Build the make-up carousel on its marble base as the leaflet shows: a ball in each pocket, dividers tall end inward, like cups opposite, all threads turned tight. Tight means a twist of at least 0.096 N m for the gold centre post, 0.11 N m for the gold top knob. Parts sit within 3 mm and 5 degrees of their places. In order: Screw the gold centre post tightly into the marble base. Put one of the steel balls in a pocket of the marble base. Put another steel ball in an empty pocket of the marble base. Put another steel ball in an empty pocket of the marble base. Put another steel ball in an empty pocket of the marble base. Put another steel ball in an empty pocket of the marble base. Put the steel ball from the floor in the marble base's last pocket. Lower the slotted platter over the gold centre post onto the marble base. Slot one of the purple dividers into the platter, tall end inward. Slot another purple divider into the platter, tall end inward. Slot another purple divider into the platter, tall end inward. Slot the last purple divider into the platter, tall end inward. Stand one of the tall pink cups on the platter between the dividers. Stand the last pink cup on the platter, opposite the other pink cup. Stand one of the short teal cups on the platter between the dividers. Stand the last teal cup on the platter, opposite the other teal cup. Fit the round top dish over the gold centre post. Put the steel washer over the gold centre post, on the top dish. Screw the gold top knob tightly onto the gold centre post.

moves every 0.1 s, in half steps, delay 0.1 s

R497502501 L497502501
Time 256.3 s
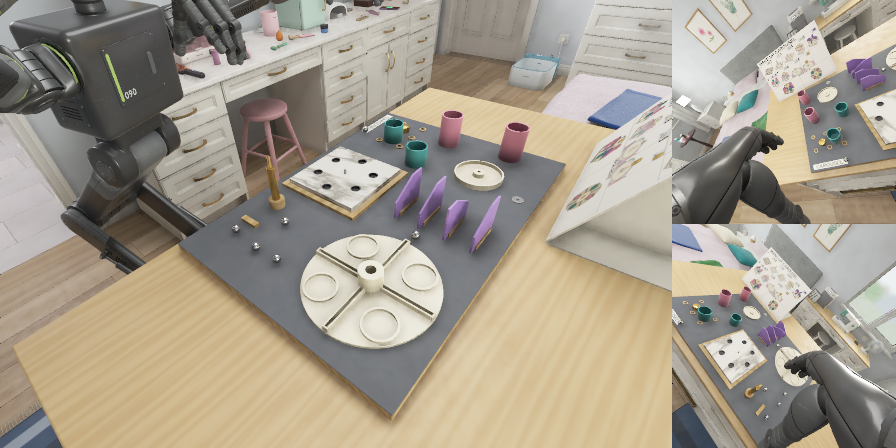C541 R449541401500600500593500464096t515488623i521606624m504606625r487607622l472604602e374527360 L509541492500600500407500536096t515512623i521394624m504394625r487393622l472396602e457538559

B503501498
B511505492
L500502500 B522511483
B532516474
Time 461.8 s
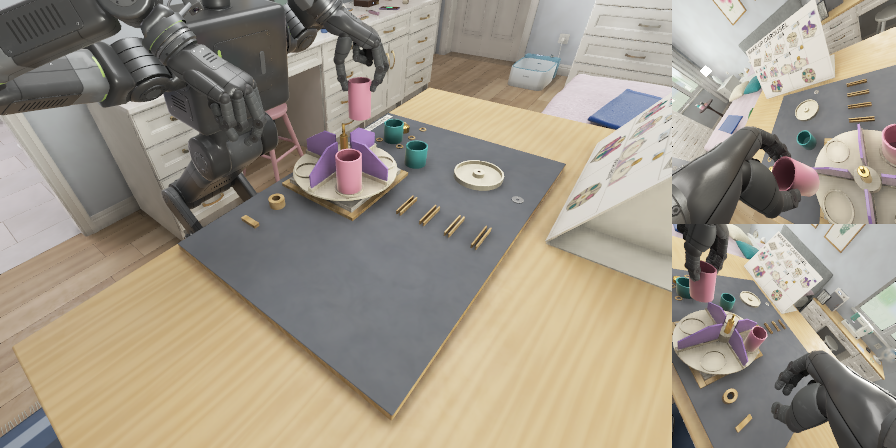C541 R460567380500600500596500473015t515532624i524562625m507562626r490541566l479539559e359543358 L511569434501600500400501505040t515483625i524428626m506428626r490460557l479460552e516498492

L470576488499492502500t500485497r500498499l500499499
L493570496
L499548497
hold
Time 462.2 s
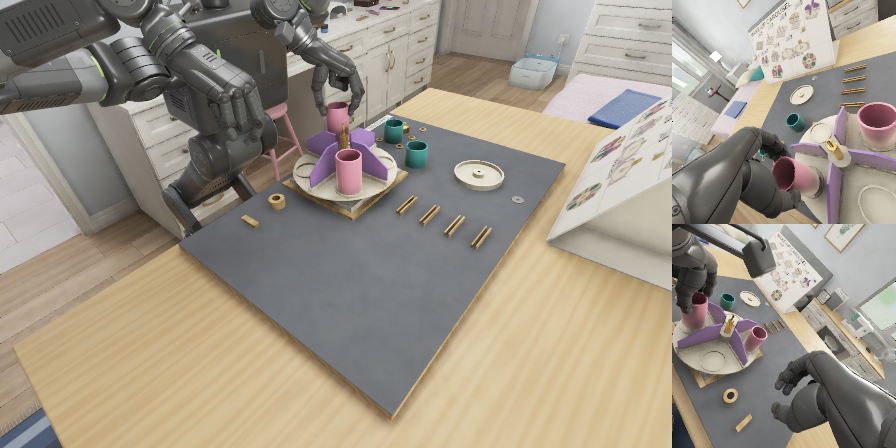C541 R460567380500600500596500473015t515532624i524562625m507562626r490541566l479539559e359542358 L499580431500600499400500492040t515483624i523428626m506428626r490458556l478459551e512501480

L498506495
hold
hold
hold
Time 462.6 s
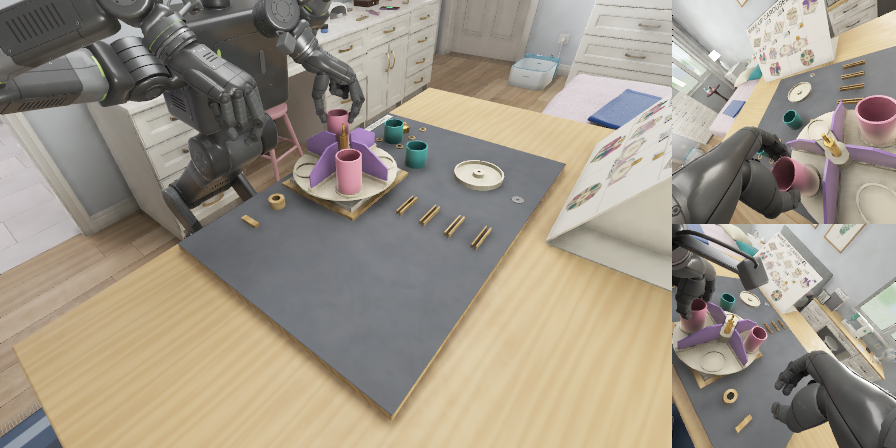C541 R460567380500600500596500473015t515532624i524562625m507562626r490541566l479539559e359542358 L499584431500600499400500493040t515483624i523428626m506428626r490458556l478458551e512502478

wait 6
L502502496
hold
hold
hold
L500500496503498499500
L503502495508498497500
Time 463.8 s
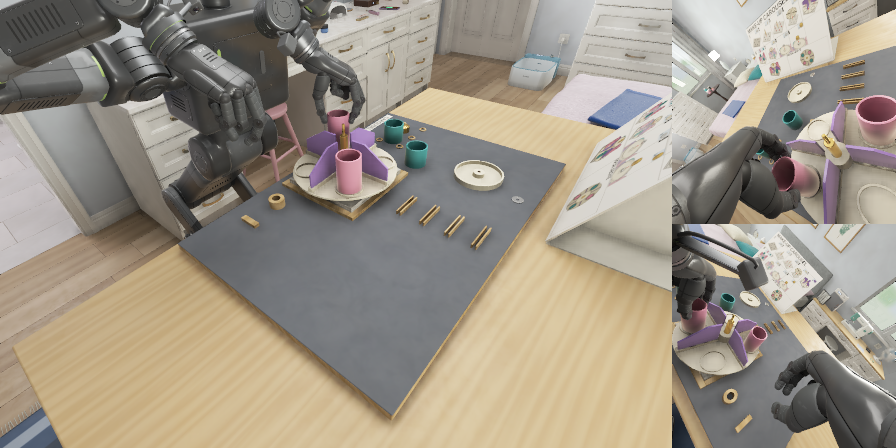C541 R460567380500600500596500473015t515532624i524562625m507562626r490541566l479539559e359542358 L499584431500600499400500493040t515483624i523428626m506428626r490458556l478458551e512502478

L506504492513500497500
L506506492513500497500
L503508495
L500508496
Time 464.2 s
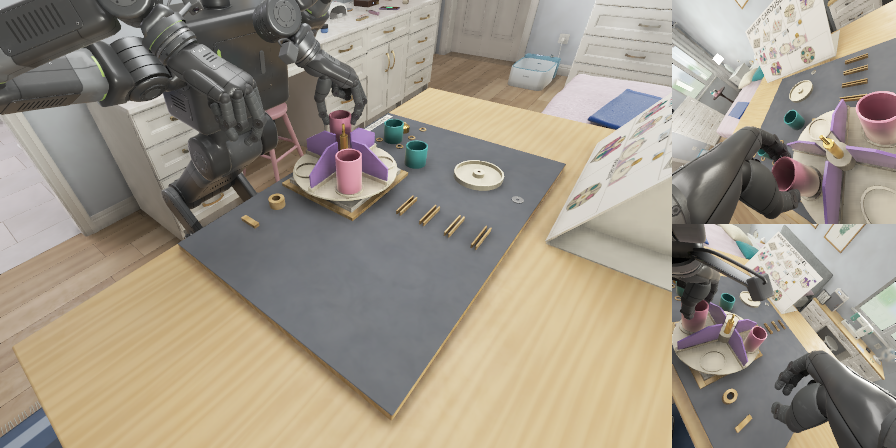C541 R460567380500600500596500473015t515532624i524562625m507562626r490541566l479539559e359542358 L500585430501600507400502492040t515483624i523428626m506428626r490458556l478458551e511503476

L499510497
L499510497
L499508497
hold
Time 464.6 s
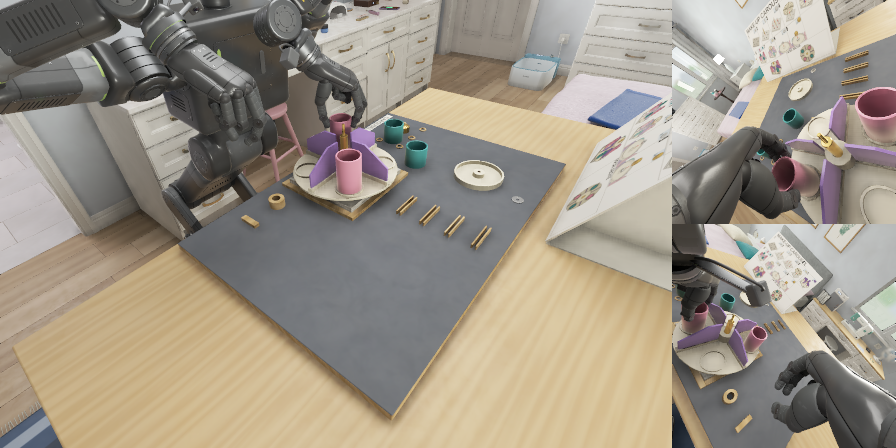C541 R460567381500600500596500473015t515532624i524562625m507562626r490541566l479539559e359542358 L500587431501600507400502492040t515483624i523428626m506428626r490458556l478458551e511504475

L500504496
hold
R496502498 L495502497
L496502498
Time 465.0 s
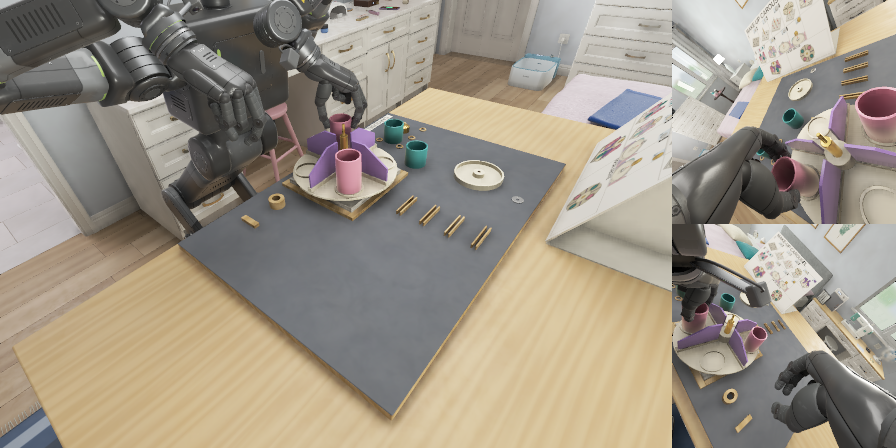C541 R460567381500600500596500473015t515532624i524562625m507562626r490541566l479539559e359542358 L500587430501600507400502492040t515483624i523428626m506428625r490458556l478458551e512504475

L499502497
hold
hold
hold
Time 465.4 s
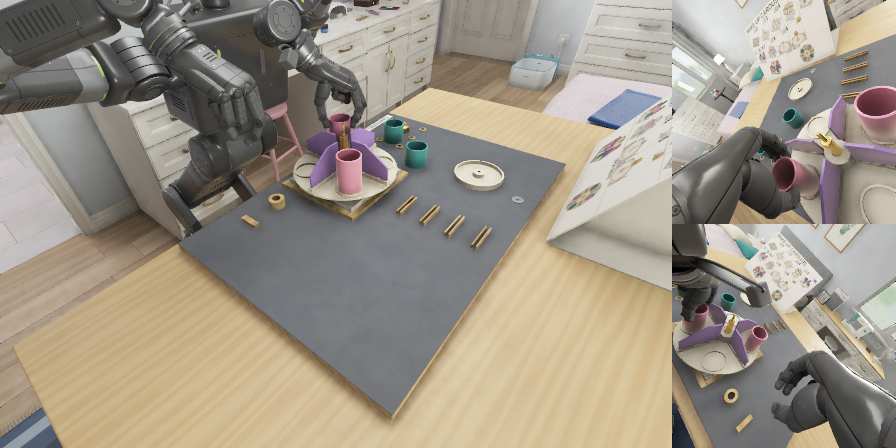C541 R460567381500600500596500473015t515532624i524562625m507562626r490541566l479539559e359542358 L500587431501600507400502492040t515483624i523428626m506428625r490458556l478458551e511504475

L500502496t500485498
Lt500493499i500503499m500504499
L500500496t500501500i500499500m500500501
Lm500499500
L500496496t500501500i500498500m500498500
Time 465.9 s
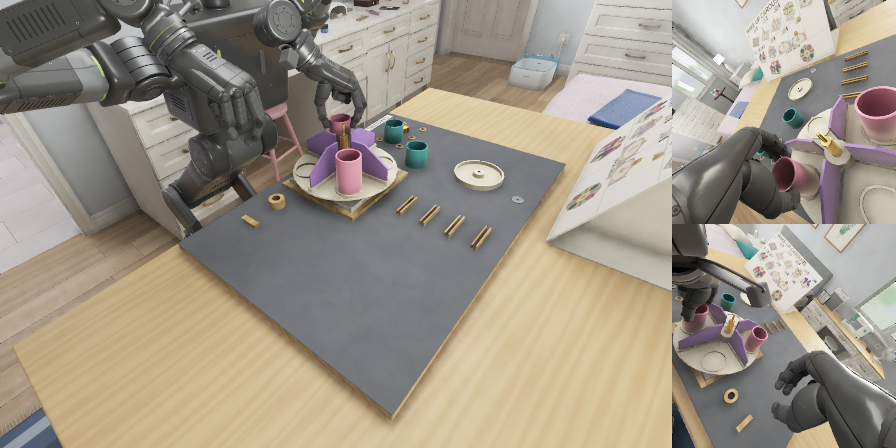C541 R460567381500600500596500473015t515532624i524562625m507562626r490541566l479539559e359542358 L500587431501600507400502492040t514483624i524428626m506428626r490458556l478458551e511504475

R496502496 L500486496t500502500i500498500m500498499
L502470496498502499500t500503500i500496500m500496500
L504448500498508499500t500508500i500490500m500491500r500502503l500501501
L512432508500520500500t501510500i500487500m500487500r500502506l501502505
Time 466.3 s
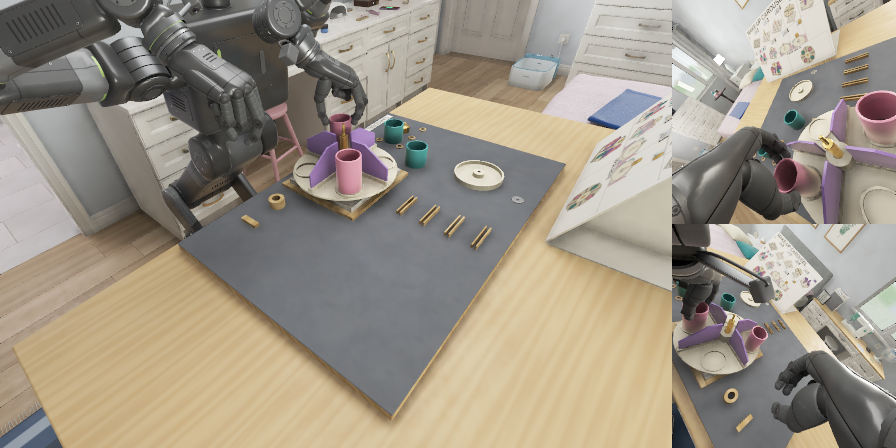C541 R460567381500600500596500473015t515532624i524562625m507562626r490541566l479539559e359542358 L500584430501600507400502492046t514486624i524425626m506425625r490458556l478458551e511503476

L531448522500542500500t501507500r500502506l500501504
L549478536497562501500r500500503l500501503
L557510542497574501500m500499500r500500502l501502503e604542681
L555528538497578501500r500500502l501502503e602568687
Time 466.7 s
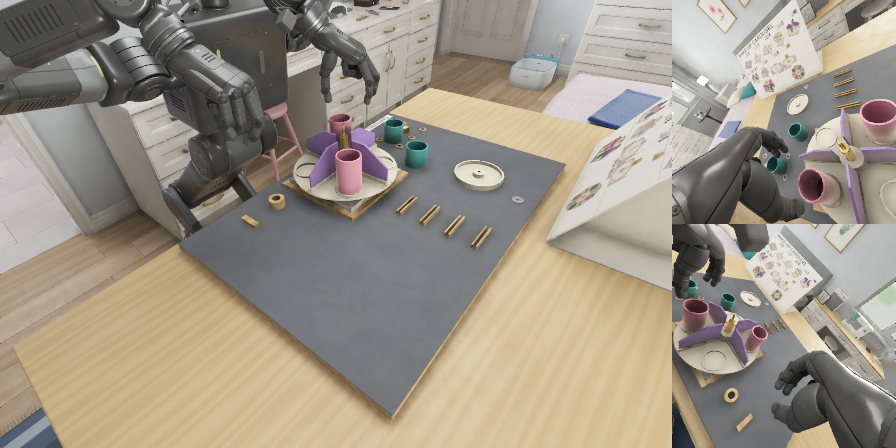C541 R460567381501600500596499473015t515532624i524562625m507562626r490541566l479539559e359542358 L506574435502600505402501518067t515495624i524413626m506412625r490460562l478460555e519501491

R498502495 L549536536497580501500t500499500r500501503e593592696
L548538533497582501500r500500502e579614706
L549536536497582501500r500500502l500499501e557630714
L551538536498580504500e532640706
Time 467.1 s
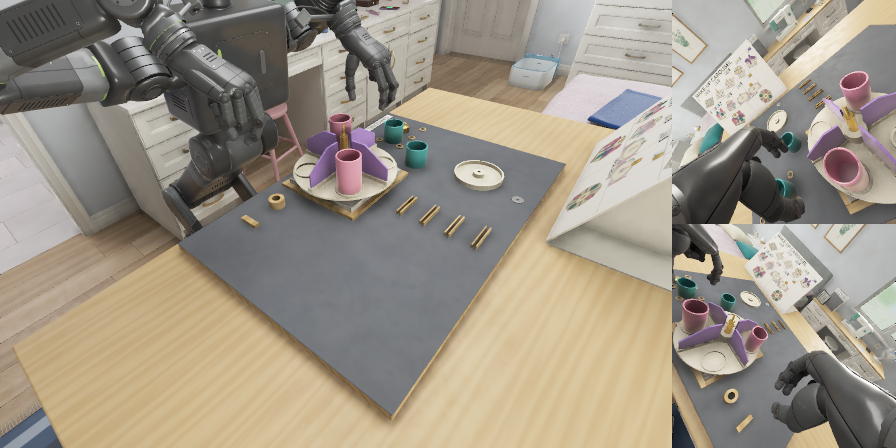C541 R460567381500600500596500473015t515532624i524562625m507562626r490541566l479539559e359543358 L515580442503600502421501561067t515495624i524412626m506412626r490460564l479462558e534513517

L554538536498578504500l500499501e508636691
L552542535499574502500
L544540528499562502500l500500501
L536540522499548502500
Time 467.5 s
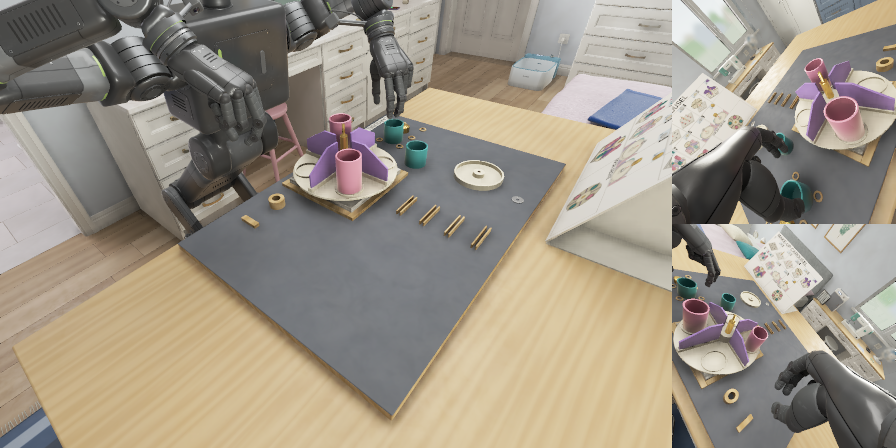C541 R460567381500600500596500473015t515532624i524562625m507562626r490541566l479539559e359543358 L527588450501600500470500595067t515494624i524412626m506412626r490460566l479461559e538532542

L525534512500528500500
L513528504
L503518499
hold
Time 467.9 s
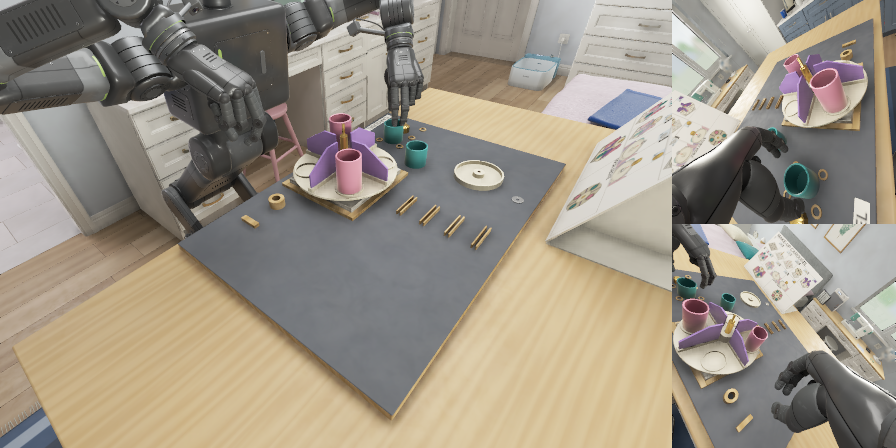C541 R460567381500600500596500473015t515532624i524562625m507562626r490541566l479539559e358543358 L532595454500600499492501600067t515494624i524412626m506412626r490460566l478461560e538540550

hold
hold
L497516496t500495500i500504500m500505500
L496532498
L496540500502500501500t500495500m500505500
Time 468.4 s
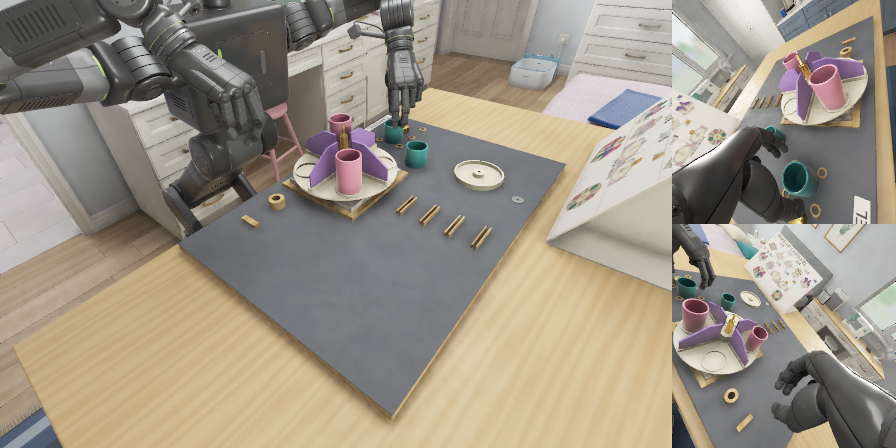C541 R460567381500600500596500473015t515532624i524562625m507562626r490541566l479539559e359543358 L532596454500600499492501600065t515493624i524413626m506413626r490460566l478461560e538541550

L494536499t500495500i500504500m500505500
L495522497i500504500m500505500
L496510496t500496500i500505500m501505500
Lt500496500i500505500m501505500
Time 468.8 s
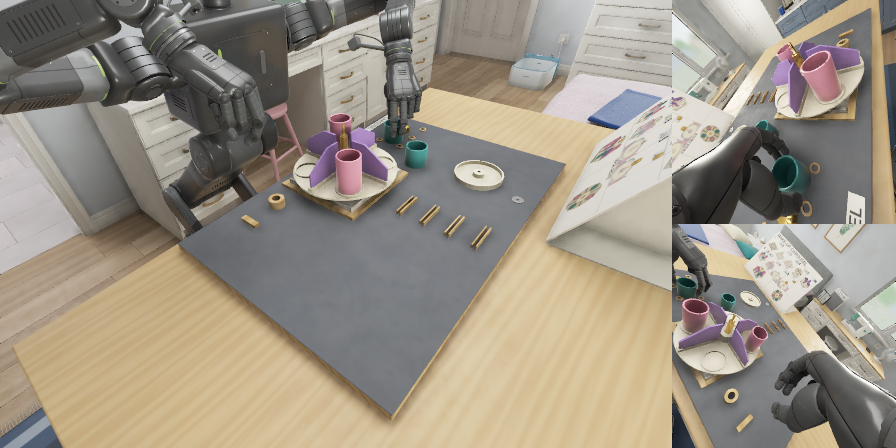C541 R460567381500600500596500473015t515532624i524562625m507562626r490541566l479539559e359543358 L532602455500600500492500600054t515488624i524418626m506419626r490460566l478461560e539543550

Lt500496500i500505500m500506500
Lt500496500i500505500m500506500
Lt500496500i500506500m500506500
Lt500501500i500506500m500500499
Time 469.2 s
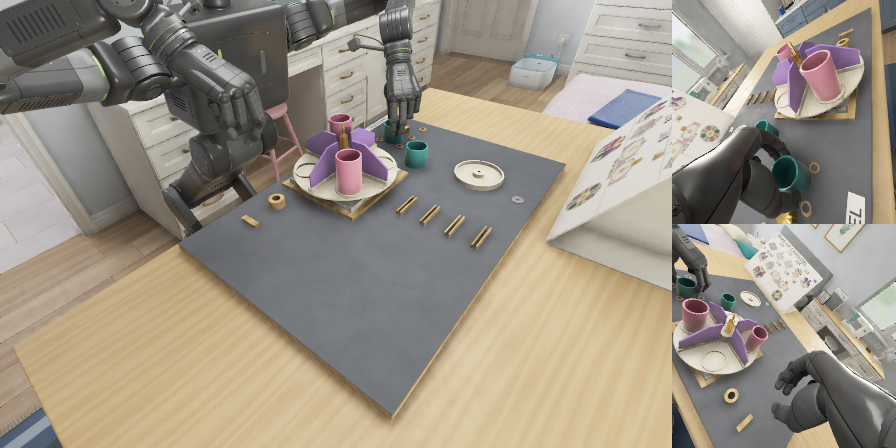C541 R460567381500600500596500473015t515532624i524562625m507562626r490541566l479539559e359543358 L532603455500600499492501600044t515484624i524424626m506426626r490460566l478461560e539543550

L496500494i500503500
L495490493t500494499i500502499m500504498l500500499
L490476488t501486498i499504499m500507499r500500497l501500498
L476452477500504500500t501482497i499506498m500509498l501500497e485496526
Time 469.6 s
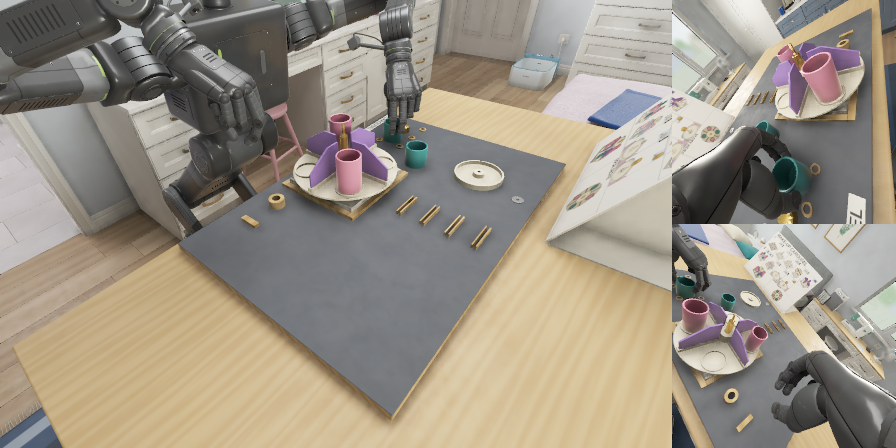C541 R460567381500600500596500473015t515532624i524562625m507562626r490541566l479539559e359543358 L532601454500600500492500600042t515484624i524427626m506427625r490460566l478461559e539543550

L461432463501506498500r500500497
L447414449501508498500i499507499r500500497l501500497
L437408442502510501500r500500497
L431406437502512501500l501499498e492460480
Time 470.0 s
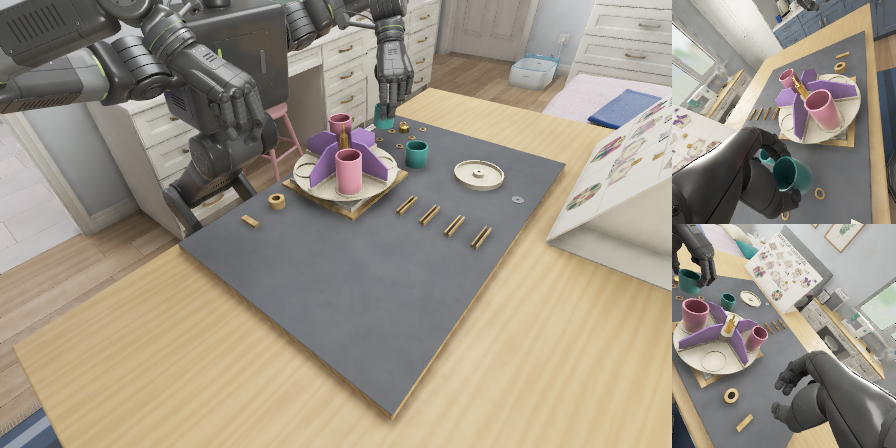C541 R460567381500600500596500473015t515532624i524562625m507562626r490541566l479539559e358543358 L524587447500600500497500600040t516483624i524427625m506428625r490460562l479461556e539535543

L428410433500512500500r500500497l500500498e489458477
L422422428500512500500e489460472
L416436422500514500500r500499497l500500498e490466462
L408460414500514500500e490472453
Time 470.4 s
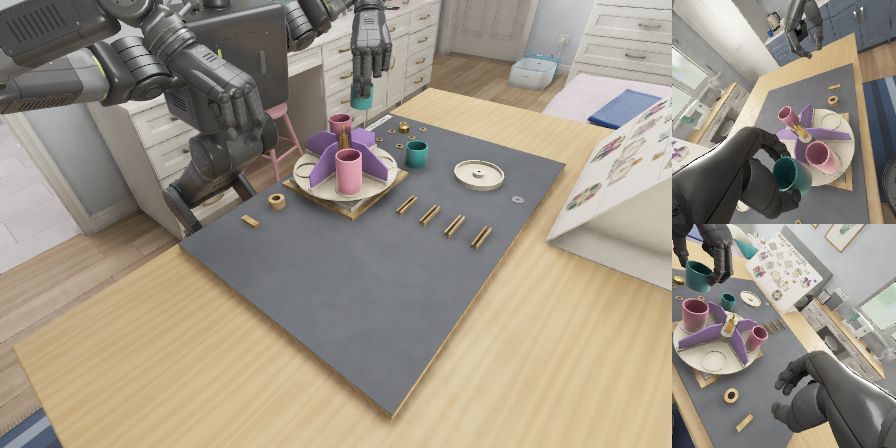C541 R460567381500600500596500473015t515532624i524562625m507562626r490541566l479539559e359543358 L510570435500600500505500600040t516483624i523427626m506428625r490460559l479461553e537520527

L406484411500514500500e491480446
L406514411499512502500r499499499l500499499e493492443
L408536414499510502500e494500444
L423568431499508502500e501514453
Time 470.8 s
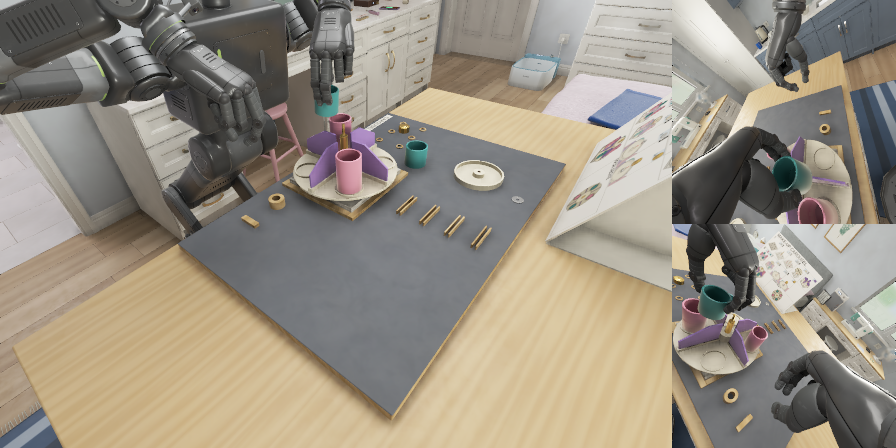C541 R460567381500600500596500473015t515532624i524562625m507562626r490541566l479539559e359543358 L494567420500600500513500599040t516483624i523427626m506428625r490459557l479460552e531510505

L445590448498508499500r500499499l500499499e511526470
L469596471e522532495
L488586488e532536516
L498564499e535530533
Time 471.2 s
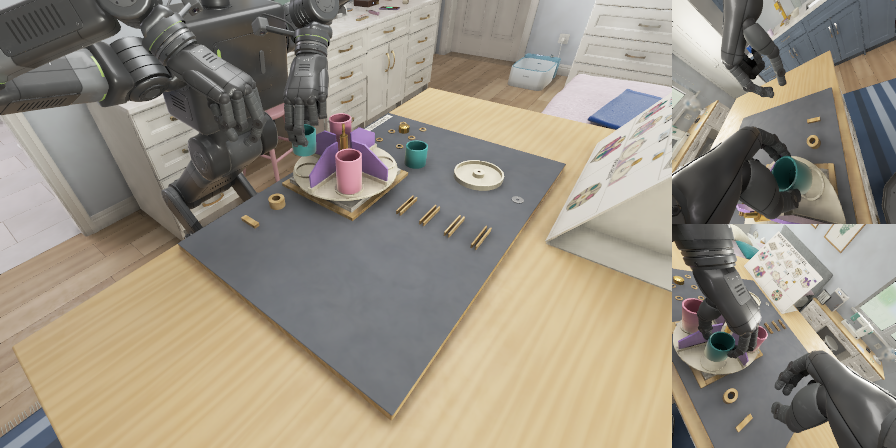C541 R460567381500600500596500473015t515532624i524562625m507562626r490541566l479539559e359542358 L481584409501600500518500598040t516483624i523427626m506428625r490458556l478459551e527512487

L500542500e533522541
L498520499e528512547
L499510497500500500500e528508552
hold
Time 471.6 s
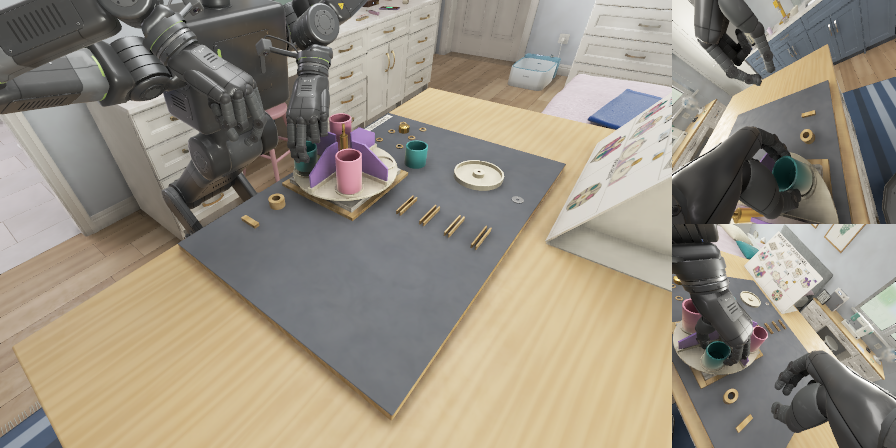C541 R460567381500600500596500473015t515532624i524562625m507562626r490541566l479539559e359542358 L481591409500600500518500598040t516483624i523427626m506428625r490458556l478459551e528515484

hold
hold
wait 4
L499502497498500495500
L498504499496500489500
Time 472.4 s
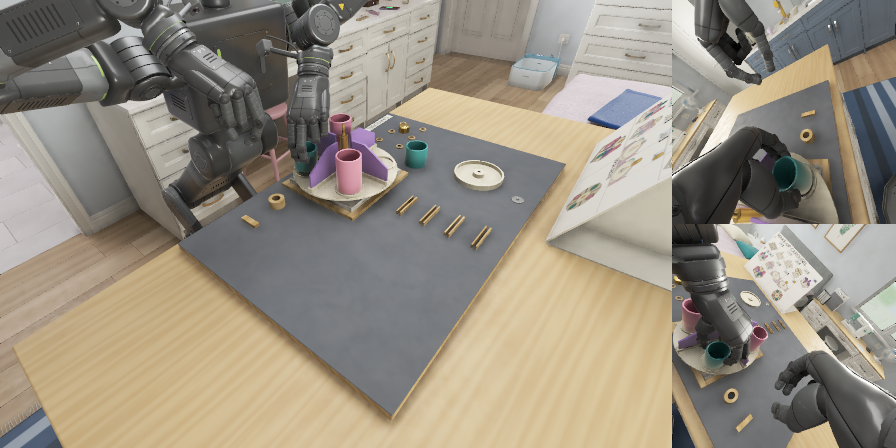C541 R460567381500600500596500473015t515532624i524562625m507562626r490541566l479539559e359542358 L482591409500600500518500598040t516483624i523427626m506428625r490458556l478459551e528515485

L496508500495500487500
L496510498
L499512497
L501510498
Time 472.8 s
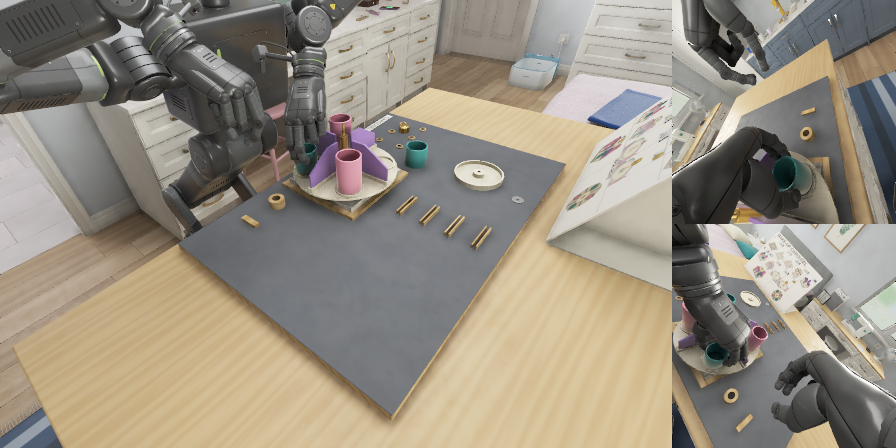C541 R460567381500600500596500473015t515532624i524562625m507562626r490541566l479539559e359542358 L481592409506600497519502598040t516483624i523427626m506428625r490458556l478459551e527514483

L501510498
L499510497
hold
L499506497
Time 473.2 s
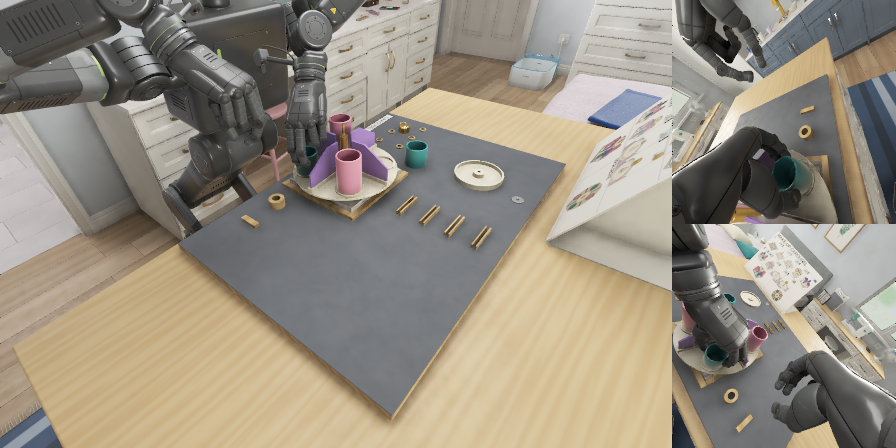C541 R460567381500600500596500473015t515532624i524562625m507562626r490541566l479539559e359542358 L481594409506600497519502598040t516483624i523427626m506428625r490458556l478459551e527515483

hold
hold
R495502497 L495502497
Lt500485498m499509498r500499500l500499500
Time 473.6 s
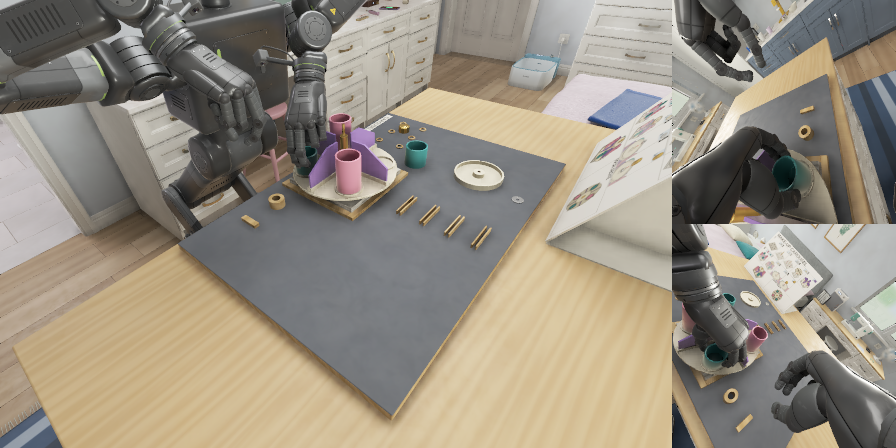C541 R460567381500600500596500473015t515532624i524562625m507562626r490541566l479539559e359542358 L481594410506600497519502598040t515483624i523427626m506428625r490458556l478459551e527515483

hold
R497502496
hold
hold
L498502499t501490499i500504499m500505498
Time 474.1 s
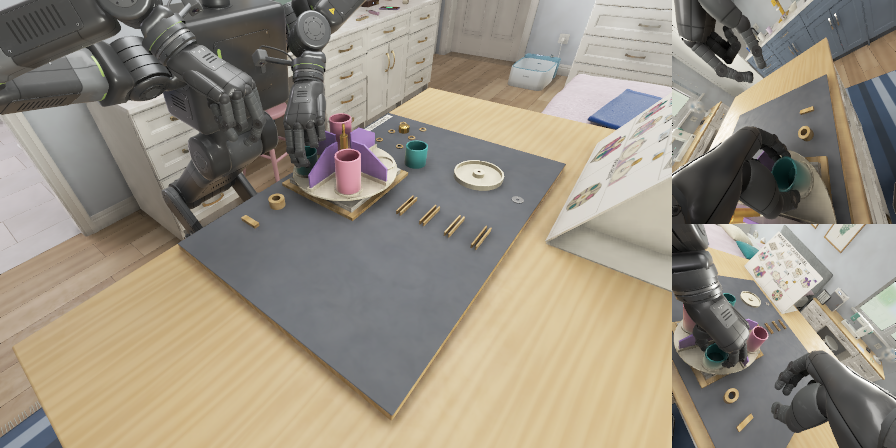C541 R460567381500600500596500473015t515532624i524562625m507562626r490541566l479539559e359543358 L481594410506600497518502598040t514483624i523428626m505428625r490457556l478458551e527515482

L498500499t500498500i500501500m500501500
Lt500501500i500499500m500499500
L499498497t500501500i500498500m500498500
L500488496t500502500i500498500m500498500
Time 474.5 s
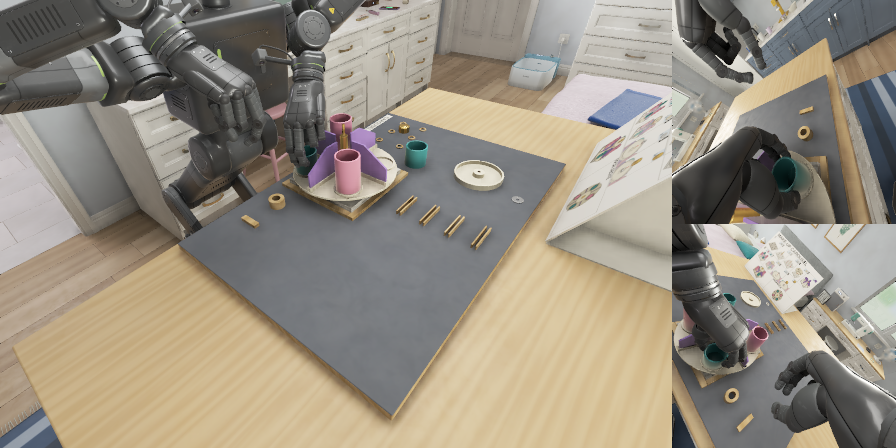C541 R460567381500600500596500473015t515532624i524562625m507562626r490541566l479539559e359543358 L481594410506600497519502598042t514485624i523427626m505427625r490457556l478458551e527515482

L502472496t500502500i500497500m500497500
L512448499500496500500t501507500i500491500m500492500r500501502l500501502
L527428504500492500500t501510500i500487500m500487500r500503503l500501503
L555424511499486502500t501507500m501489500r500502506l501502506e532484621
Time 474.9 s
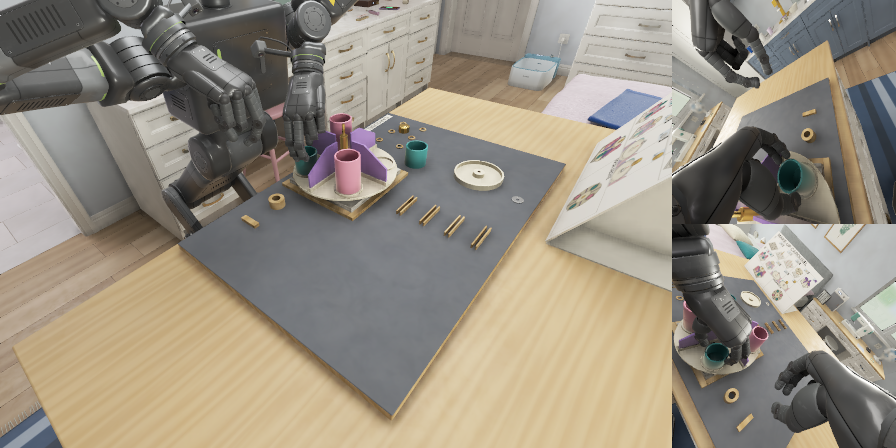C541 R460567381500600500596500473015t515532624i524562625m507562626r490541566l479539559e359542358 L482589410506600497518502598049t514487624i523423626m505423625r490458556l478458551e527513485

L582434518501480503500r500501504l500501503e541498634
L604452525503476504500r500500503l501502504e546516637
L614470527503472504500r500500502l501501503e547532630
L614492527503470504500r500500502l501501503e544540622
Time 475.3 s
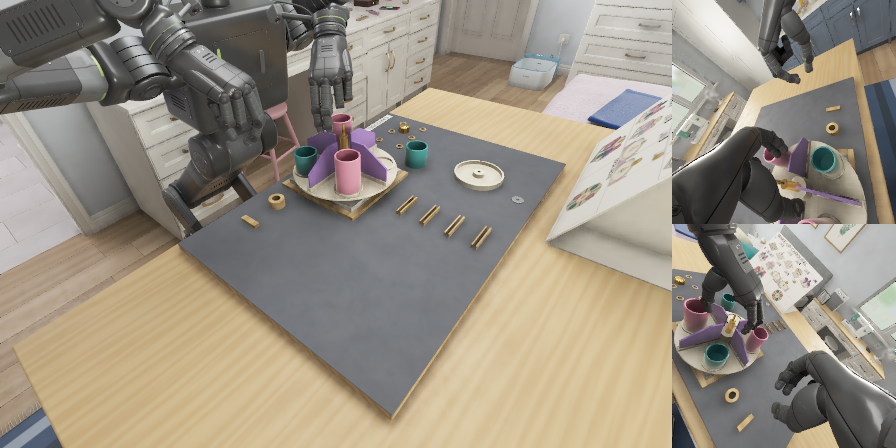C541 R460567381500600500596500473015t515532624i524562625m507562626r490541566l479539559e359542358 L496575414505600498505502600067t515494624i523412626m506413625r490460562l478460556e529509499

L614510527501468503500r500500502e540546613
L612530526501470503500r500500502l500500501e537552605
L610546526501470503500r500500502e534556597
L602560524501472503500e533560588
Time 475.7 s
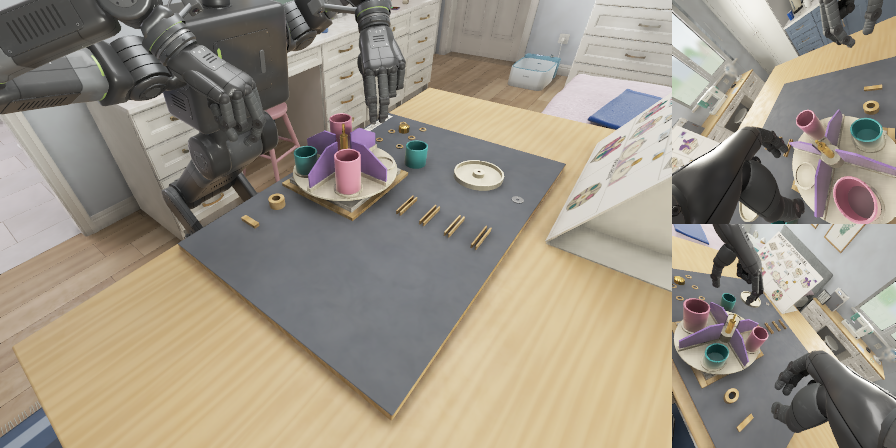C541 R460567381500600500596500473015t515532624i524562625m507562626r490541566l479539559e358543358 L519576420502600499485501599067t515494624i523412626m506412625r490460564l479461559e535514512

L591566523501476503500e529560581
L570566517502484501500
L547562510500488500500
L522550504
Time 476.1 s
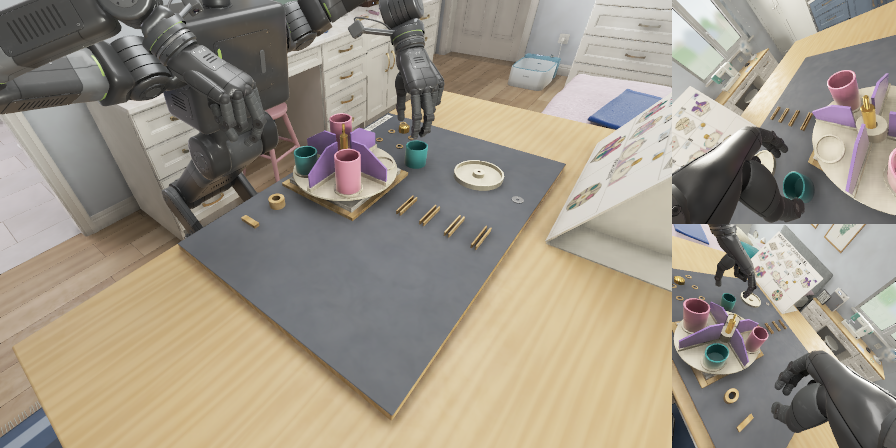C541 R460567381500600500596500473015t515532624i524562625m507562626r490541566l479539559e358543358 L536587424500600500470500595067t515494624i523412626m506412625r490460566l479461559e539522518

L508536502
L501518498
hold
hold
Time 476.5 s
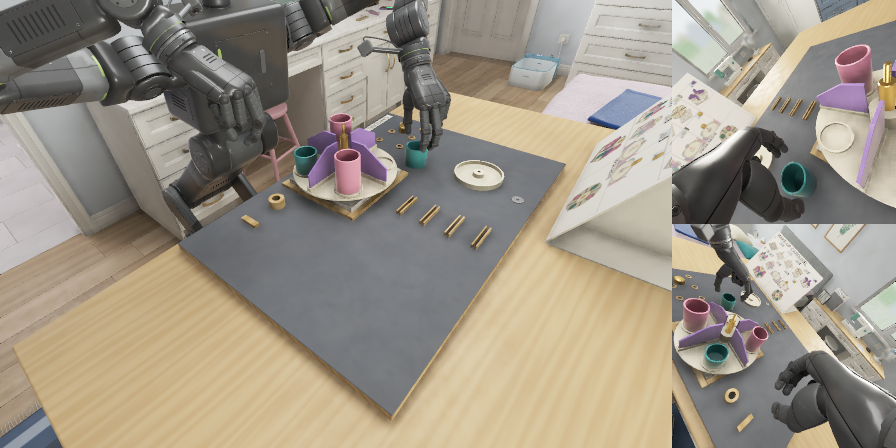C541 R460567381500600500596500473015t515532624i524562625m507562626r490541566l479539559e358543358 L541595425500600499467501594067t515494624i523412626m506412625r490460566l479461559e541526518

hold
hold
L496502498
L496502500
hold
hold
L496502498
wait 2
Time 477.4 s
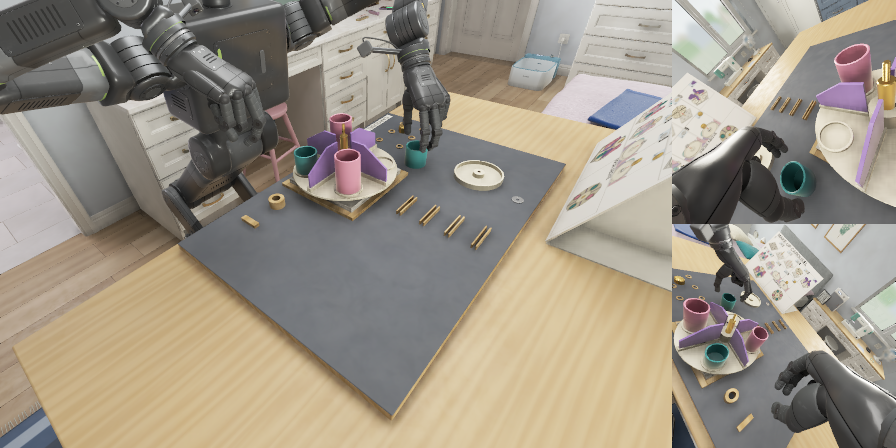C541 R460567381500600500596500473015t515532624i524562625m507562626r490541566l479539559e358543358 L541596426500600499467501594067t515494624i523412626m506412625r490460566l479461559e541526518

Lt500495500i500504500m500505500
L496506498
L497518496502500501500m500505500
L499532497t500496500i500504500m500505500
L501536498t500496500i500504500m500505500
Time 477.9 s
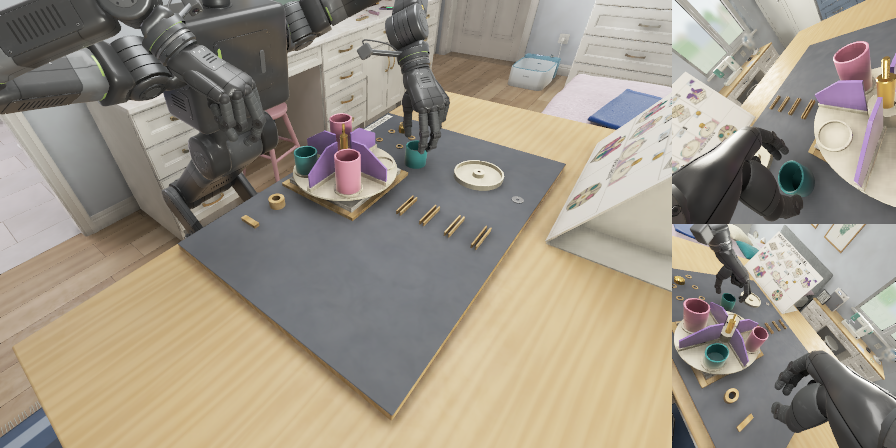C541 R460567381500600500596500473015t515532624i524562625m507562626r490541566l479539559e358543358 L540597425500600500467500594058t515490624i523416626m506417625r490460566l479461559e541526518

L500532500t500496500i500504500m500505500e506524541
L498522499t500496500i500505500m500505500
Lt500496500i500505500m500505500
Lt500496500i500505500m500505500
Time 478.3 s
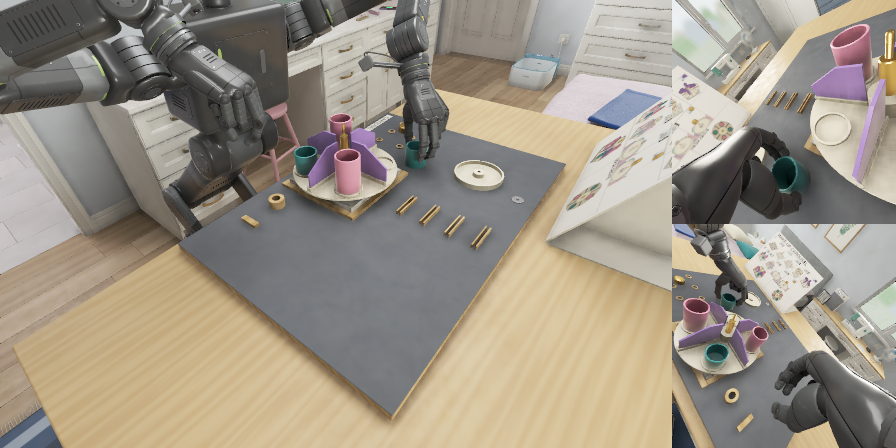C541 R460567381500600500596500473015t515532624i524562625m507562626r490541566l479539559e358543358 L541602426500600500467500594049t515486624i523421626m506423625r490460566l479461559e542528517

Lt500496500i500505500m500505500
Lt500501500i500506500m500501500
L496500498i500506500
L495490497t500498499i500501499m500502499
